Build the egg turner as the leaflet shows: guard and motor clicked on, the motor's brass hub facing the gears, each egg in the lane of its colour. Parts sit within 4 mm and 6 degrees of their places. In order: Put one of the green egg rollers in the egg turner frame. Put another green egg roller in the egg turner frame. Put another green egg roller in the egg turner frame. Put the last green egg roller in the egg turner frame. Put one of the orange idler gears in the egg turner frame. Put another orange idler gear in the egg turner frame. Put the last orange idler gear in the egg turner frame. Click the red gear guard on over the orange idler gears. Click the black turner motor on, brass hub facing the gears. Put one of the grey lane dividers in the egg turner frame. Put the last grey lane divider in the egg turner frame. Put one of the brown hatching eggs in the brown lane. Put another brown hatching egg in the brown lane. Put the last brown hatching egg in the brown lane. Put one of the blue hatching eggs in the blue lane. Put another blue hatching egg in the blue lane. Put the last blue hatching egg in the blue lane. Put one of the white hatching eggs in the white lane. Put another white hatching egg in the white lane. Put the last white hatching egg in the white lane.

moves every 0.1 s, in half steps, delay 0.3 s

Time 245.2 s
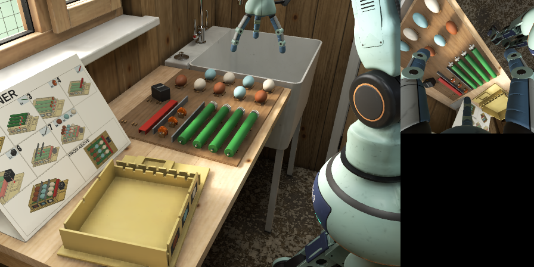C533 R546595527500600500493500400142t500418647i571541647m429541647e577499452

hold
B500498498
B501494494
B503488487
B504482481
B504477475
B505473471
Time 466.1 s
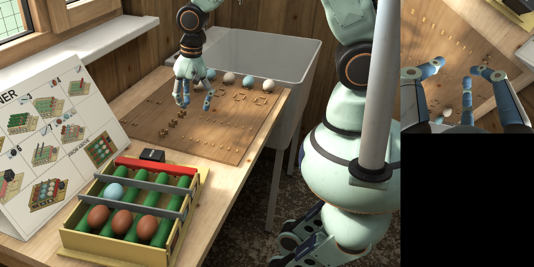C533 R495629498493600500405493531040t500446647i513507646m487507647e557504483

R552500593
R552500593501502498500
R552500593501504496500
R552500593501504496500
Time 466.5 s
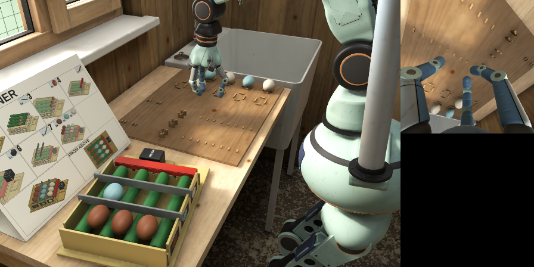C533 R506629519495600500406495534040t500446647i513507646m487507647e562503489

R550500592501504496500
R552500593
R552500593501502498500
R553500591501504496500
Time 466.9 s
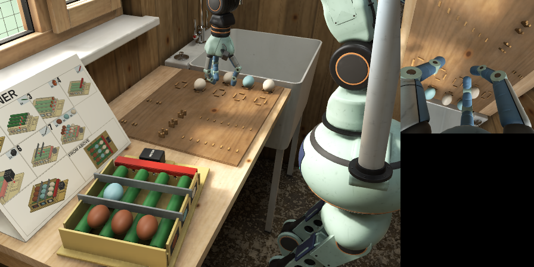C533 R518629539497600499407497536040t500446647i513507646m487507647e564504497

R552500593
R552502593501504496500
R549506589
R545522582
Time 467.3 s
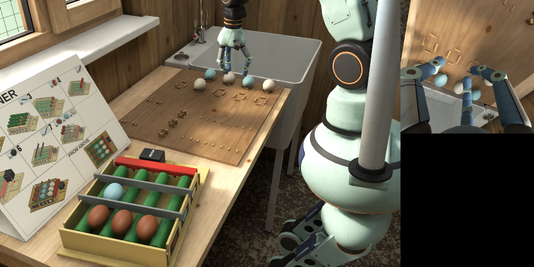C533 R530629559498600499407499538040t500446647i513507646m487507647e566507506

R538538567503502499500
R523546542
R510546519
R502530505
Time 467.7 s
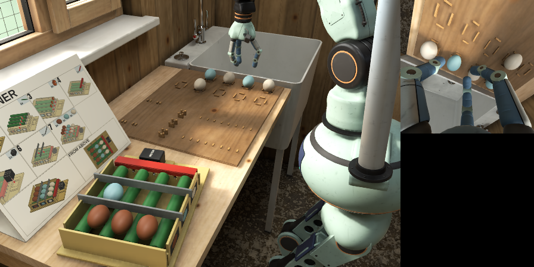C533 R540631578500600499408500539040t500446647i513507646m487507647e568513518

R500512500
R500502500
hold
hold
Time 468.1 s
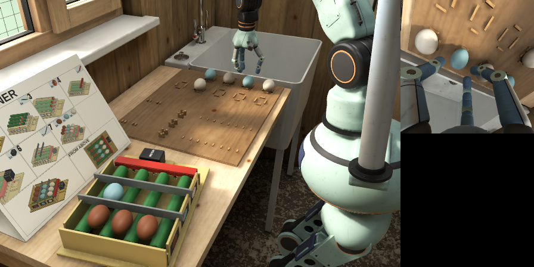C533 R544640584500600500408500540040t500446647i513507646m487507647e568518525

hold
R501516498
R501532498500502500500
R500534500
R500528500
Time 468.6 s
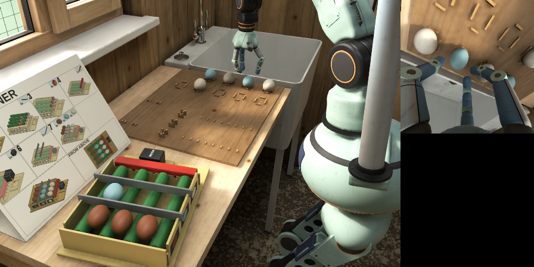C533 R544640584500600500408500540040t500446647i513507646m487507647e567518525

R500524500
R500520500
R500512500
hold
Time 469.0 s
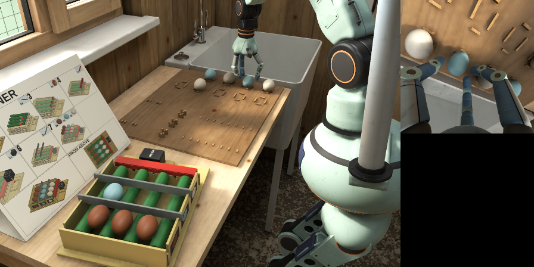C533 R544646584500600500409500541040t500446647i513507646m487507647e566521528

hold
hold
Rt500509500i497499500m503499500
hold
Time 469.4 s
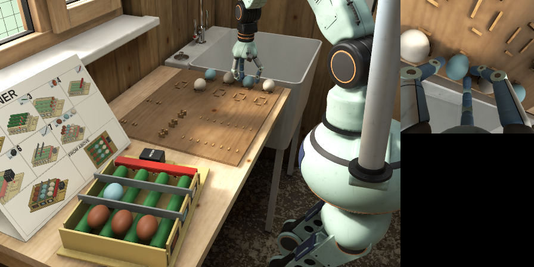C533 R544649584500600500409500541040t500446647i513507646m487507647e565523529

Rt500509500i497498500m503499500
Rt500508500i498498500m503498500
Rt500509499i497498500m503498499
Rm504497499
Ri497497499m504496498
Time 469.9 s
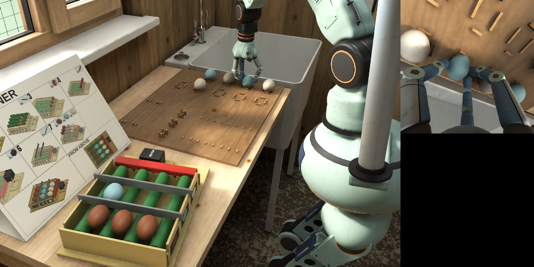C533 R544649584500600500409500541032t500453647i510506647m489507647e566523529

Ri496496498m504495497
Ri496495497m504494497
Ri496495497m504494497
Ri496495497m504494497
hold
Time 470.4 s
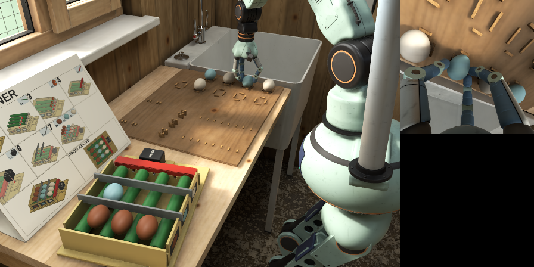C533 R544649584500600500409500541029t500454647i509506647m490506647e566523529

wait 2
R500500500
R500492500
R500480500
R500470500
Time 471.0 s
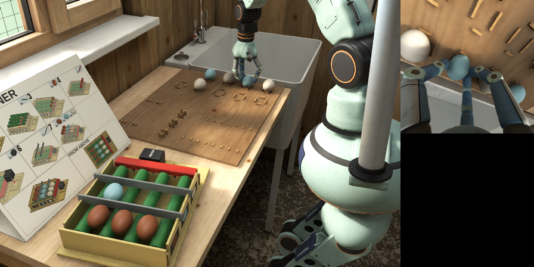C533 R544649584500600500409500541029t500454647i509505647m490505647e566523529

R500468500
R500480500
R500492500
hold
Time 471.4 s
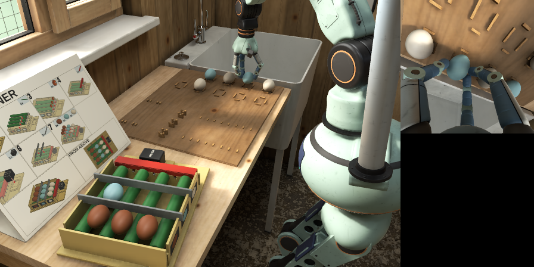C533 R544645584500600500409500541029t500454647i509505647m490505647e566521527

hold
R487486476
R476474449500498500500
R465476424499496502500
R458484409
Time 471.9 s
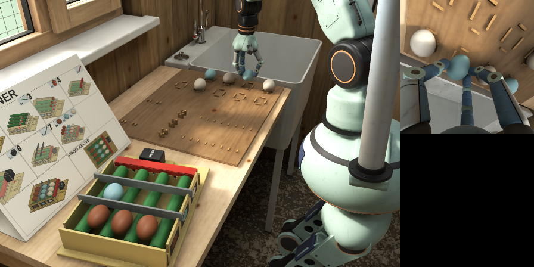C533 R544643584500600500409500541029t500454647i509505647m490505647e567519526

R454490403499498502500
R452490402499496502500
R452490402
R453490400497498503500
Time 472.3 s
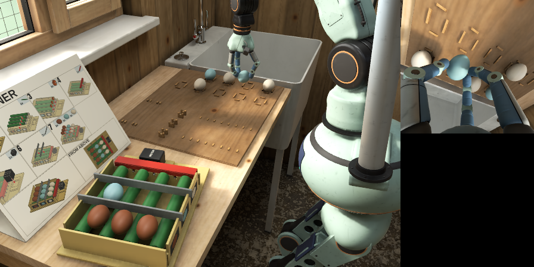C533 R537638569499600500408499539029t500454647i509505647m490505647e565513516

R454490403497496503500
R453488405
R454490403499496502500
R453490400499496504500
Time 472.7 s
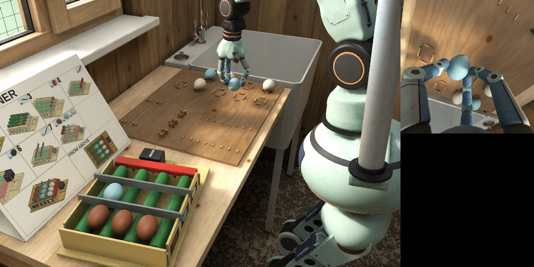C533 R526636548498600500407498537029t500454647i509505647m490505647e563507504

R454490403
R452490402499498504500
R453490405499496504500
R452490402
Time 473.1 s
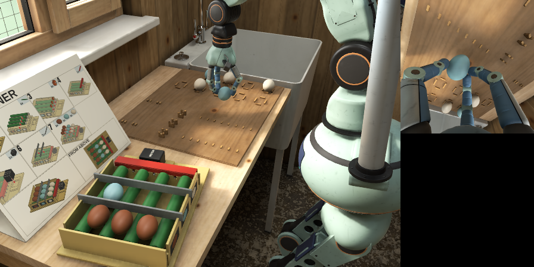C533 R516634527496600500406496535029t500454647i509505647m490505647e562504493

R452490402497496501500
R452488402497496503500
R454490403
R453490400499498504500
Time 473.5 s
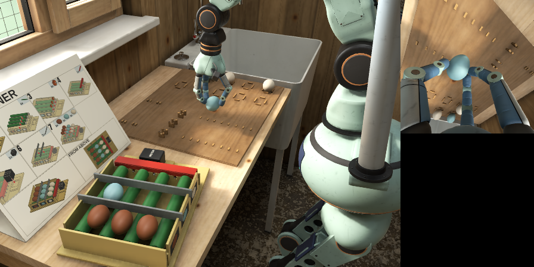C533 R506632505494600500406495533029t500454647i509505647m490505647e561502485

R450490402499496504500
R450490402
R453490405499496502500
R453490405
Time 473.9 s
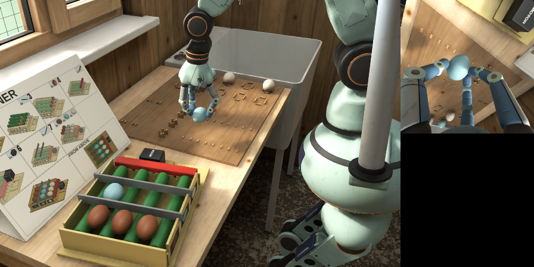C533 R496630484493600500405493531029t500454647i509505647m490505647e558502478

R454490403499496504500
R452490402
R452490402497496501500
R452490402497496501500
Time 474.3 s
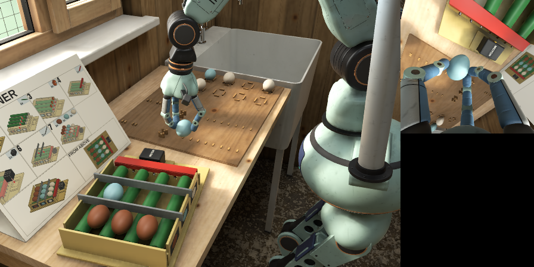C533 R485628463491600500405492529029t500454647i509505647m490505647e553505470

R452490402499496504500
R454490403
R454490403499498504500
R453492405499496504500
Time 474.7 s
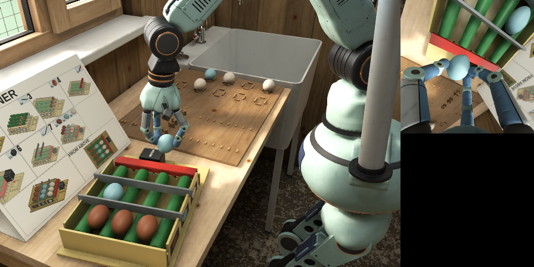C533 R475625441490600499404491526029t500454647i509505647m490505647e547509461

R460512420
R471532439
R483546464499498502500
R493548489
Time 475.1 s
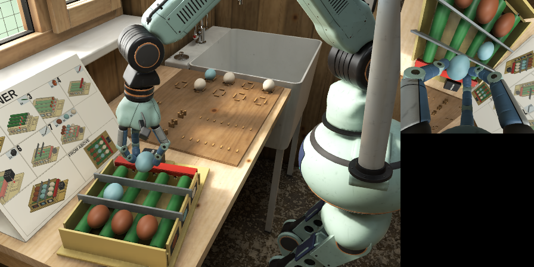C533 R465623420488599499404489524029t500454647i509505647m490505647e541516451

R500530500
R501510503
hold
hold
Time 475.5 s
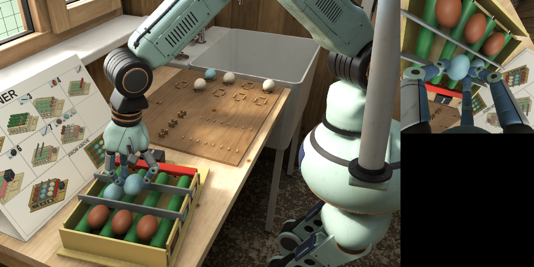C533 R461632412487599499403488523029t500454647i509505647m490505647e535524445

R500500500
hold
R500504500
R500518500
R500532500
R502534501
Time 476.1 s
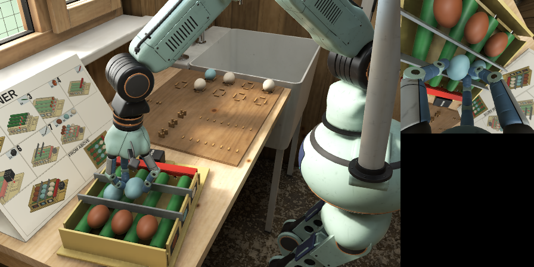C533 R461634412487599499403488523029t500454647i509505647m490505647e534524445

R500524500
R499512502
hold
hold
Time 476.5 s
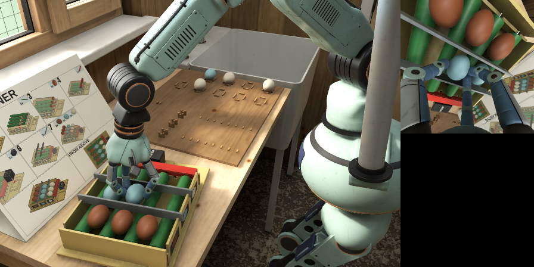C533 R461639412487599499403488523029t500454647i509505647m490505647e532526444

R500500500
Rt500491500i503501500m497501500
Rt500490500
Rt500490500i502502500
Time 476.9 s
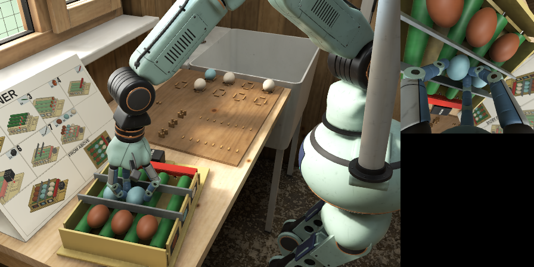C533 R461641412487599498403488523029t500454647i509505647m490505647e532527444

Rt500496500i503502500m497502500
Rt500501500m499502500
hold
hold
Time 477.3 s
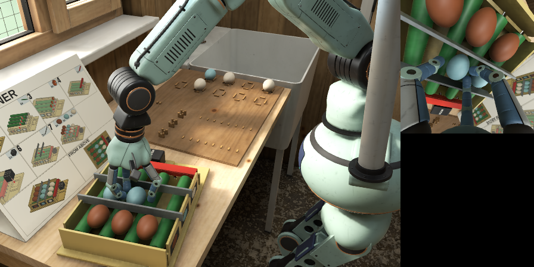C533 R461641412487599498403488523039t500443647i511506647m488506647e532527444

Rt500501500
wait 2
R499476502
R503452510
R511448542
R519462577499502497500
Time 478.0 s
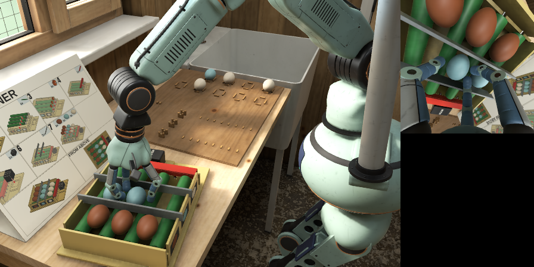C533 R461640412487599499403488523041t500445647i513507647m487508647e532526445

R523476595499504497500
R525488602501504498500
R526494605501502496500
R525498602501502496500
